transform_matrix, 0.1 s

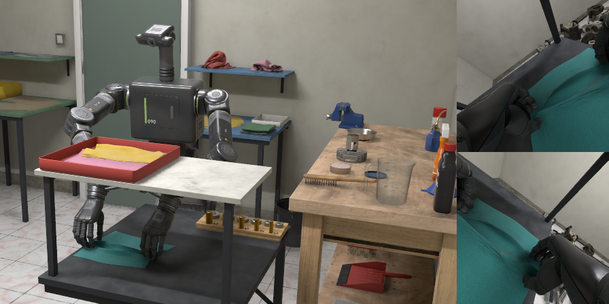R 674 -22 16, 3 9 -100, 100 -6 2, 37, tips 15 20 124, 21 72 125, 4 73 125, -13 73 121, -28 76 109. L 703 178 17, 1 -10 -100, -99 14 -2, 17, tips 16 -31 124, 21 -63 125, 4 -63 125, -13 -59 122, -27 -61 109. Base. Camera 2230 745 767, -95 -20 -25, -22 98 3
right matrix: 0.061 0.998 0.030 0.674 0.994 -0.064 0.090 -0.022 0.092 0.025 -0.995 0.016; gripper: 0.037; thumb: 0.015 0.020 0.124; index: 0.021 0.072 0.125; middle: 0.004 0.073 0.125; ring: -0.013 0.073 0.121; little: -0.028 0.076 0.109
left matrix: -0.144 -0.990 0.009 0.703 -0.985 0.142 -0.097 0.178 0.095 -0.023 -0.995 0.017; gripper: 0.017; thumb: 0.016 -0.031 0.124; index: 0.021 -0.063 0.125; middle: 0.004 -0.063 0.125; ring: -0.013 -0.059 0.122; little: -0.027 -0.061 0.109
base: 0.000 0.000 0.000

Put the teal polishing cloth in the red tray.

right matrix: 0.062 0.998 0.032 0.673 0.994 -0.064 0.089 -0.022 0.091 0.026 -0.996 0.014; gripper: 0.030; thumb: 0.016 0.026 0.124; index: 0.021 0.069 0.125; middle: 0.004 0.071 0.125; ring: -0.013 0.068 0.121; little: -0.028 0.070 0.109
left matrix: -0.143 -0.990 0.006 0.703 -0.985 0.142 -0.096 0.178 0.094 -0.019 -0.995 0.016; gripper: 0.018; thumb: 0.015 -0.030 0.124; index: 0.021 -0.062 0.125; middle: 0.004 -0.063 0.126; ring: -0.013 -0.058 0.122
